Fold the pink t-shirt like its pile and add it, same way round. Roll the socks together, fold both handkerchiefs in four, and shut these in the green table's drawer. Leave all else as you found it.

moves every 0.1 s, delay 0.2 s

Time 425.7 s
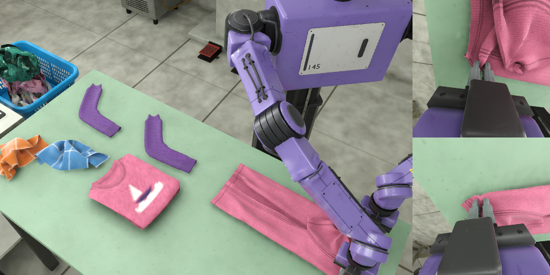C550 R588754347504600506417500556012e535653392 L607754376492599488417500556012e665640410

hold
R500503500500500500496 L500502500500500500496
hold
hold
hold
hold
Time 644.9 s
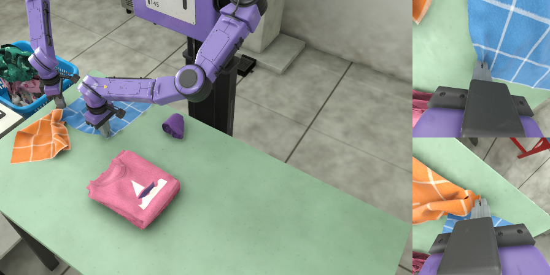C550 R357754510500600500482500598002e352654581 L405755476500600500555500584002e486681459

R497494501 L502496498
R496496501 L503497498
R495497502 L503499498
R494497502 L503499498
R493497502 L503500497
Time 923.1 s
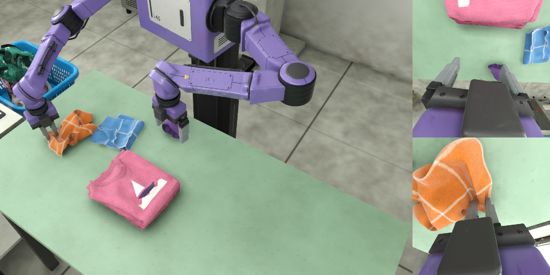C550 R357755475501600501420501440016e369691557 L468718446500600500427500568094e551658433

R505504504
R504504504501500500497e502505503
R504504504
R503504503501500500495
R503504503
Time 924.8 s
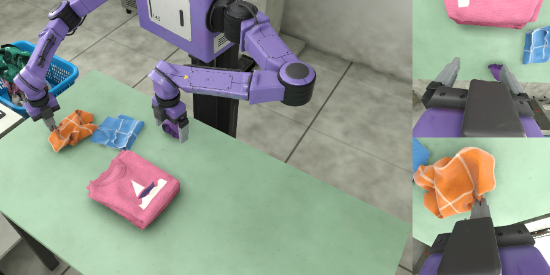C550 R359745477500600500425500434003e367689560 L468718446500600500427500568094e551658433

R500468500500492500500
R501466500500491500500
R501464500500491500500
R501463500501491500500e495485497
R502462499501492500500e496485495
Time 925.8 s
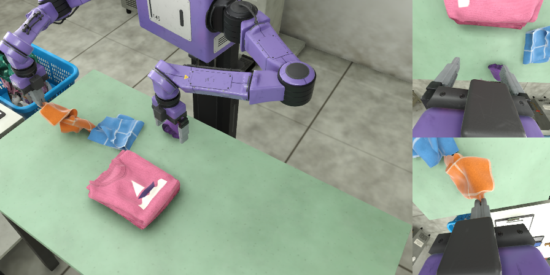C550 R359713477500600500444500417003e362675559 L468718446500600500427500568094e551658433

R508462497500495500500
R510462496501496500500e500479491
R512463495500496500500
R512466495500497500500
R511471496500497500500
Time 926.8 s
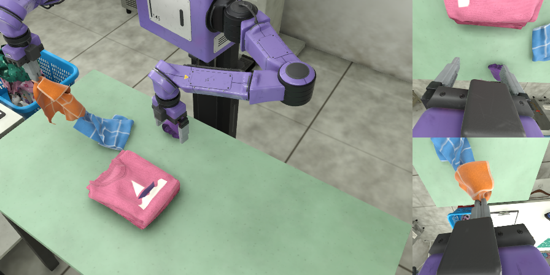C550 R367686473500600500452500412003e361658553 L468718446500600500427500568094e551658433

hold
hold
hold
hold
hold
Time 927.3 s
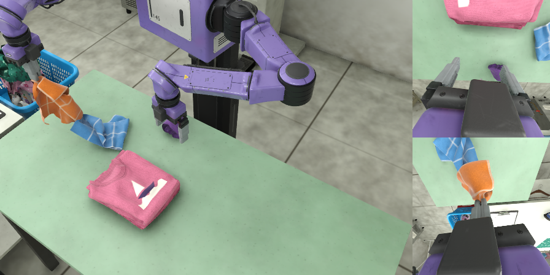C550 R366686473500600500453500412003e361658553 L468718446500600500427500568094e551658433

hold
hold
hold
hold
hold
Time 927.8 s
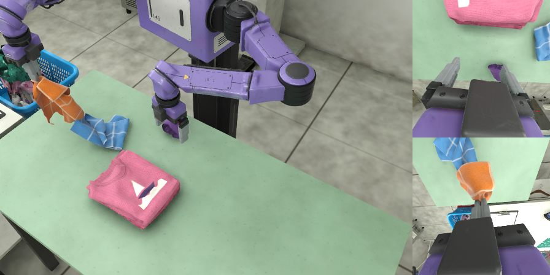C550 R366687473500600500453500412003e361658553 L468718446500600500427500568094e551658433

hold
hold
hold
hold
hold
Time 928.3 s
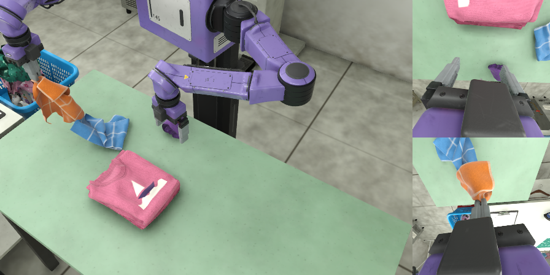C550 R366687473500600500453500412003e361658553 L468718446500600500427500568094e551658433

hold
hold
hold
hold
hold
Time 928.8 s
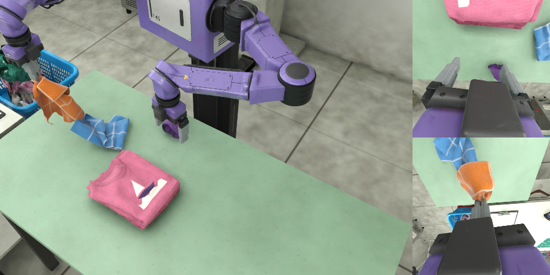C550 R366687473500600500453500412003e361658553 L468718446500600500427500568094e551658433

hold
hold
hold
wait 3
L494503504500498500490
R500501501 L487507508500496500479e486505493
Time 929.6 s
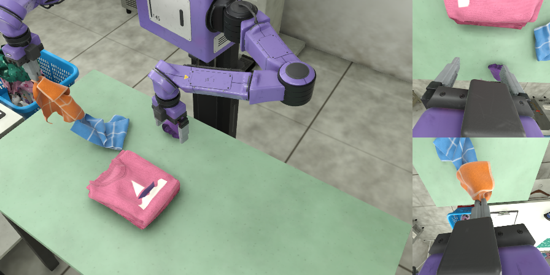C550 R366687473500600500453500412003e361658553 L468718446500600500427500568094e551658433

R499502501 L480510512500493500500e475509491
R498503502 L475512515500491500490e472508489
R498503502 L471514517500490501500e465507490
R498504503 L468516519500489501489e461506490
R498503502 L465517521500488501500e456508492
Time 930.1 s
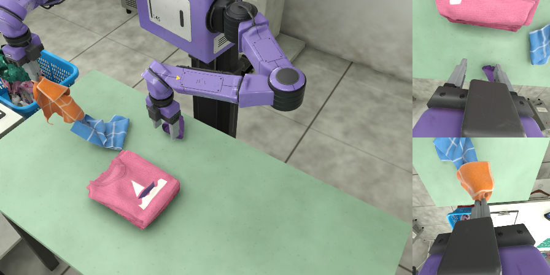C550 R366687474500600500453500412003e361659553 L461721450501600500421500561063e540660429

R498504502 L464518522500487500490e453509494
R498504502 L462519523500486500500e451511497
R498504503 L461519523500486501489e452511500
R499503503 L461519523500486501500e453511503
R499503503 L462519523500486501490e456510505
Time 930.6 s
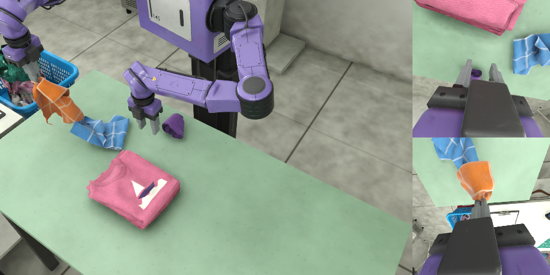C550 R365689475500600500453500412003e361660555 L445730460501600500411501545031e519665426

R499503502 L464518522500487501500e457509508
R498504502 L466518521500488501489e460510510
R498503502 L468516519500489501500e465510511
R498503502 L471514517500490501490e469511512
R499502502 L476511515500491501500
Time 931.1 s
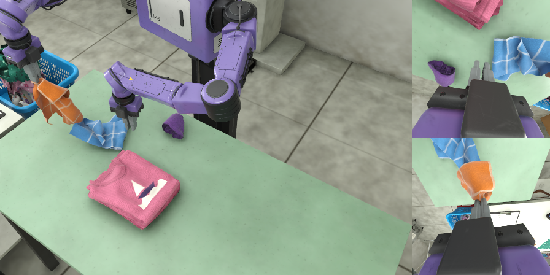C550 R364691476500600500453500412003e360661556 L429738470501600500403501526010e499669430

R500502501 L481509512500493501500
L488506507500495501500
hold
hold
hold
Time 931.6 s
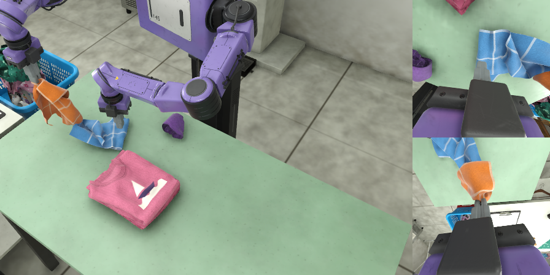C550 R364692476500600500453500412003e360662556 L419743475500600500401500514000e491671434

hold
hold
hold
hold
R500500501 L499504499500499500500
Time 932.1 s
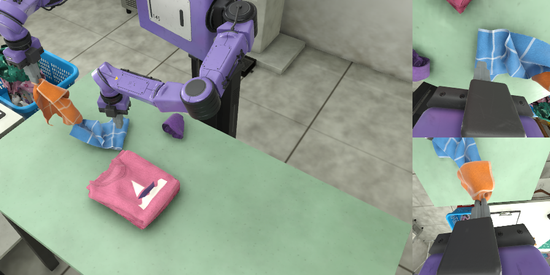C550 R364692476500600500453500412003e360662556 L419743475500600500401500514000e491671434

L497509498500498500500
R500501501 L496515497500497500500
L496517497500497500500
R500502501 L496517498e498511504
R500502501 L497516499500498500500e498511504
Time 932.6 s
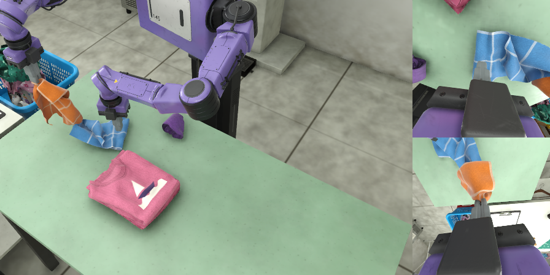C550 R364692477500600500453500412003e360662557 L418747474500600500401500511000e490673435

R500503502 L498514499e500510503
R499503502 L499512499
R499504502 L500510500
R499504502 L500509500
R500504502 L500506500
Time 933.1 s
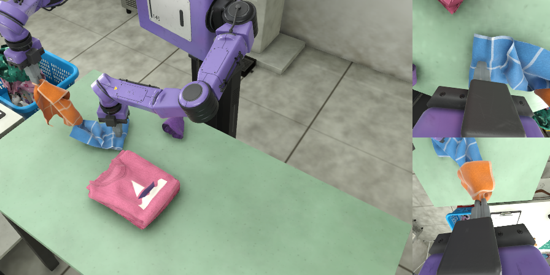C550 R364693477500600500453500412003e360663557 L417753474500600500400500509000e489677436

R500504502 L500504500
R500504502
R500505503 L501502500
R500507504 L502502499500501500500
R501510506e499508506 L504502499500502500500
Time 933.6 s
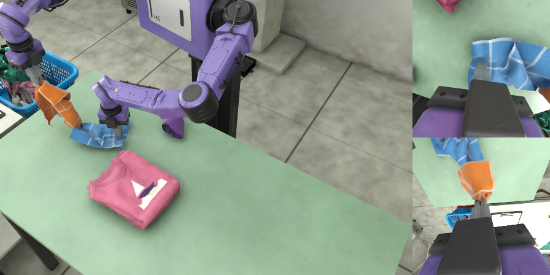C550 R364695478500600500453500412003e360664559 L417755474500600500400500509000e489678437

R502512508e499511508 L507502499500503500500
R503513510e499512510 L509502498500505500500
R503514512 L512502498500506499500
R504515512 L513502498500507499500
R503516512 L515502498500508499500
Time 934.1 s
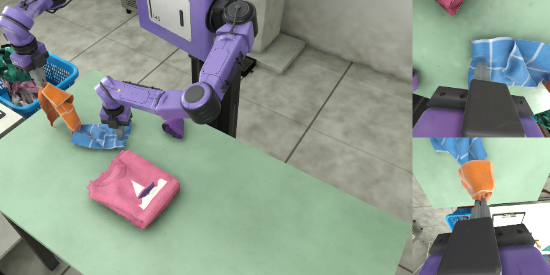C550 R365700482500600500453500412003e359668563 L420755473499600500401499515000e492677435

R503515511 L516502497500508500500e514502495
R503514511 L517502497500509500500e515503495
R503513511501501499500 L518502496500510500500e516502495
R503514511501502500500 L518502496500510499500e516501495
R502514512500503500500 L518502497500510499500
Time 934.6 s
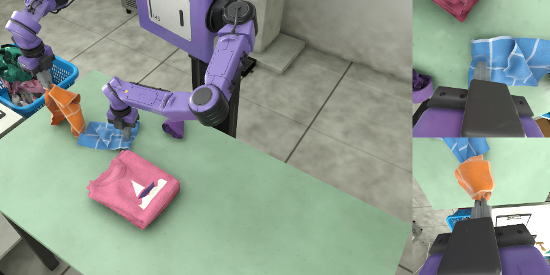C550 R366707487500600500452500412003e359672568 L426755472499600500404499528000e498678433

R502514512500503500500 L518502497500510499500
R502513512500503500500 L518502497500510499500
R502513511500503500500 L518502497500510500500
R502512509500503500500 L517502497500509500500
R501510508500503500500 L515502498500508500500
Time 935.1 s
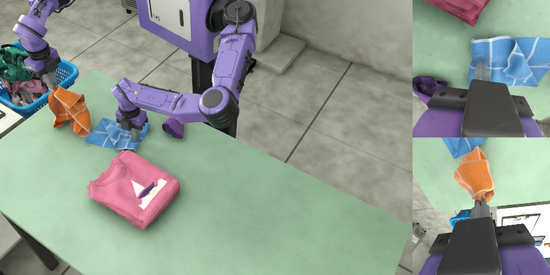C550 R367713493500600500448500414003e358675574 L434755471500600500409499542000e505677431

R501507506500503500500 L513502498500507499500
R500505504 L509502498
Re501504501
hold
hold
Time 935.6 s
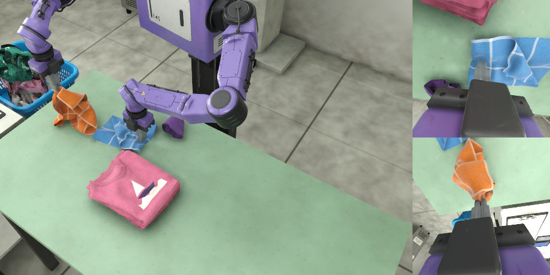C550 R367717495500600500445500416003e359676577 L438755470499600500413499550000e509676430

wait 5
L501503500
hold
hold
hold
R500500500500500500509
hold
R500500500500500500509
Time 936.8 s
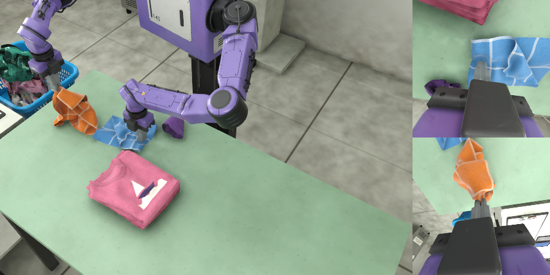C550 R367717495500600500445500416003e359676577 L438755470500600500413499550000e509676430

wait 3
R499499500
R498498500
R495497501
R494496502
R492496502
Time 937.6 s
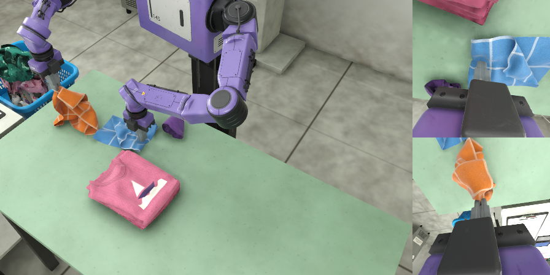C550 R367716495500600500445500416003e359676578 L438755470500600500413500550000e509676430

R492496502
R492496502
R493496502
hold
R498499501
